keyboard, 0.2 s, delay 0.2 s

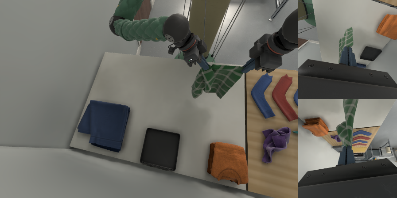R 170 526 338, 60 75 -26, 21 17 96, 2. L 308 506 301, -19 98 4, -21 0 -98, 2. Base. Camera 881, -12 93 36, 99 13 0

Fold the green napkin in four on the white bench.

R> d6 f2 s2 l2 x2 L> d2 r10 w1 k1 l4 x2
